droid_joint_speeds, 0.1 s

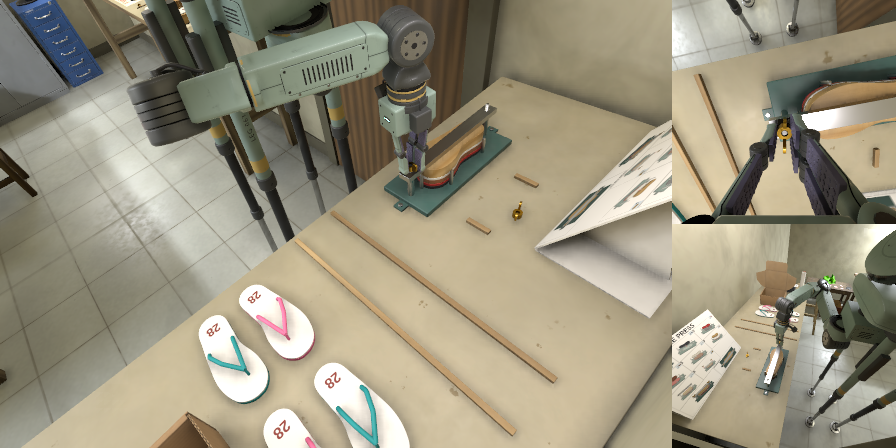R joints 76 108 -70 139 -63 89 -102, 517 -5 105, 1 0 -100, 21 98 0, 15. Torso joints 618. Base. Camera 917 -437 632, -57 33 -76, 66 74 -17

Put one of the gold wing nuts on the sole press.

[0.00, 0.01, 0.02, 0.00, 0.02, 0.00, 2.12, 0.93, -0.004, 0.000, 0.000, 0.00]
